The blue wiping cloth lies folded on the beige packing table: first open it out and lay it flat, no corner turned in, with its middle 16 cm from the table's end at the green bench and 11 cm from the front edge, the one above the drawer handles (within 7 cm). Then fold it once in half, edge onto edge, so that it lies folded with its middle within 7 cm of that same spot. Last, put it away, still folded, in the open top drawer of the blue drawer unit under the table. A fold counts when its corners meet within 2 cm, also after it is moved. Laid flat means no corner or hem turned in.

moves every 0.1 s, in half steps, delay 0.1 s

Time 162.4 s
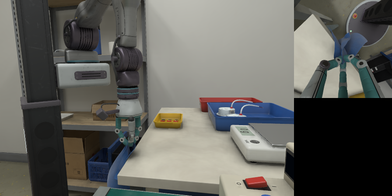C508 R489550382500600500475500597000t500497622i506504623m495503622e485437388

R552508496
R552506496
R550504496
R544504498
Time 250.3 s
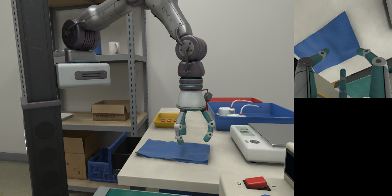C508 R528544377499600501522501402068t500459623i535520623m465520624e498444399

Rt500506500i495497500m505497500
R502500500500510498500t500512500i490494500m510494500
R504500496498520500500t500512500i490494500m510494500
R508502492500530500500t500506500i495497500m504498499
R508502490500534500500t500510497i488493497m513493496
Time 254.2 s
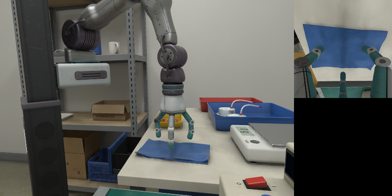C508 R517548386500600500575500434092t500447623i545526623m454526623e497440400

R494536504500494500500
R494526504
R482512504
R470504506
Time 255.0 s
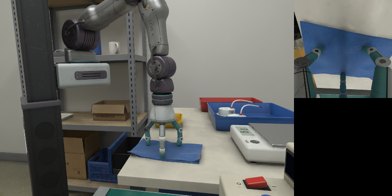C508 R510555388501600500580499440093t500447623i546526623m453527623e497443398

R476466500498500498500
R476456496494500494500
R460466490486500484500
R440486484478500476500
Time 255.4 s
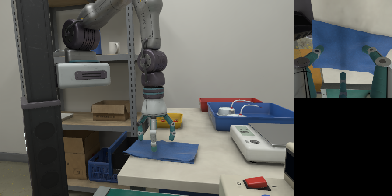C508 R504549388503600498580497440093t500447623i546526623m454527623e494436397

R428498480472500474500
R430500478470502478500
R442500482474502482500
R458500486480500488500
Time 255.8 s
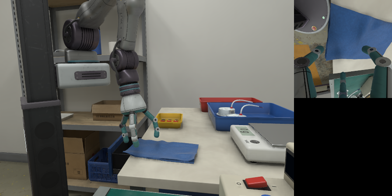C508 R490547384520596478577471443093t500447623i546526623m454526623e486438388

R476500490488500494500
hold
hold
hold
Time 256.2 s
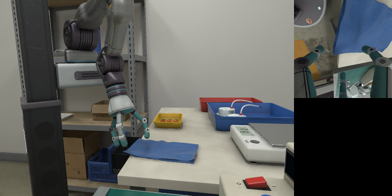C508 R486547383523593471575464445093t500447623i546526623m454526623e484440385

R504520502494500494500
R508538502488500490500
R506544504488500490500
R504536504492500492500
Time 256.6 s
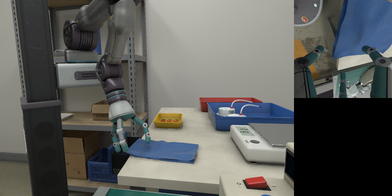C508 R487552382527590467574458447093t500447623i546526623m454526623e486447384

R500524504494500496500
R494514504
R488504504
R486500504
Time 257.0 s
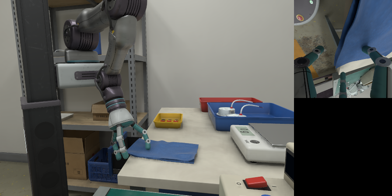C508 R487557383530588464572454448093t500447623i546526623m454526623e487456383

R488494502500502500500
R492492500500506498500
R494492496504516494500
R496496492506524490500
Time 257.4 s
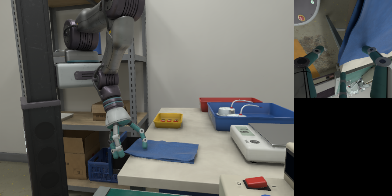C508 R484556383529588463570454446093t500447623i546526623m454526623e486456382

R496498492504524490500
R496500494504518492500
R498500496502510496500
hold
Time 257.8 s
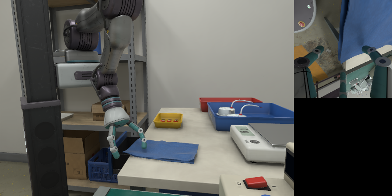C508 R484555381529588461558452435093t500447623i546526623m454526623e484456380

hold
hold
R508502504500492502500
R516504504498484506500
R520504504498480508500
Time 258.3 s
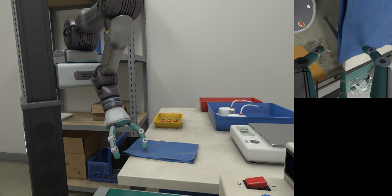C508 R485556382529588462562453438093t500447623i546526623m454526623e485456381

R520504504498482506500
R514508504498488504500
R506510504
R502508502
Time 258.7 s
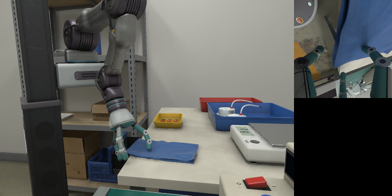C508 R488557382530588464569454444093t500447623i546526623m454526623e487456383

hold
hold
hold
R492502502i500500501
R486500502
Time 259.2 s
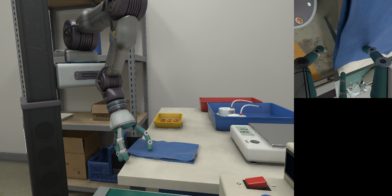C508 R488557382530588464569454444093t500447623i546527623m454526623e488457383

R484500502498500502500
R484500502
R486500502500500502500
R488500500500500502500i497498500
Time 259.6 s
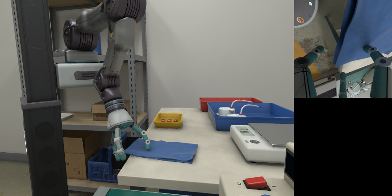C508 R485557383529588463569454444094t500447623i548528623m454526623e486458382

hold
Ri496498500
R498496500
R498490500500502500500
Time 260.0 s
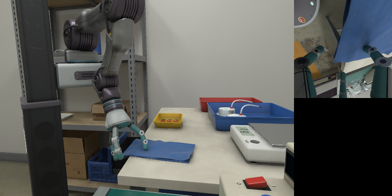C508 R484557383529588463569454444094t500447623i547527623m454526623e486458381

R496490496502512496500
R494494492502522490500i501500500
R496498494502518492500
hold
